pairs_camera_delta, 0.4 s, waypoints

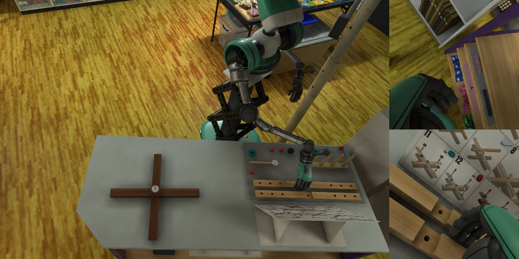R 559 279 1333, -9 59 80, -1 81 -59, 44, tips 15 18 125, 21 76 125, 4 76 125, -12 77 122, -28 79 109. L 669 -220 1737, -64 76 -11, -63 -60 -50, 56, tips 15 -11 124, 21 -82 125, 4 -83 125, -12 -82 121, -28 -85 109. Base. Camera 2077, 8 -59 -80

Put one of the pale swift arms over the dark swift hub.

R: position x=+0 y=+10 z=+13 rotation rx=+0.0 ry=+0.1 rz=+0.0 grip=+1 thumb thumb_x=+0 thumb_y=+0 thumb_z=+0 index index_x=+0 index_y=+0 index_z=+0 middle middle_x=+0 middle_y=-1 middle_z=+0 ring ring_x=+0 ring_y=+0 ring_z=+0 little little_x=+0 little_y=-1 little_z=+0 | L: position x=+0 y=+0 z=+0 rotation rx=+0.0 ry=+0.1 rz=+0.0 grip=-1 thumb thumb_x=+0 thumb_y=+0 thumb_z=+0 index index_x=+0 index_y=-1 index_z=+0 middle middle_x=+0 middle_y=+0 middle_z=+0 | base forward=+0 left=+0 turn_left=+0.0
